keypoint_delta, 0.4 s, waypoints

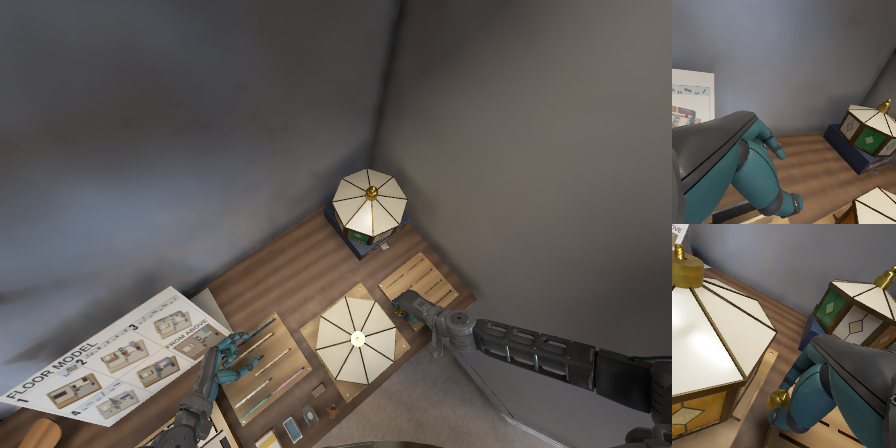R 197 900 60, -17 98 -8, -61 -4 79, 13, tips 15 25 125, 15 61 125, 6 44 67, -10 40 59. L -219 751 -42, 66 67 35, 47 0 -88, 32, tips 15 -14 124, 15 -79 126, 6 -44 74, -10 -40 66. Base. Head -7 69. Camera 1739, 0 93 36, 100 0 0

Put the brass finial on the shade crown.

R497440489484500519508500505t502519495i503482493m500501496r500501498 L499501500503500495498500503t500500500i500500500m500500500r500500500 B500500500 E502499
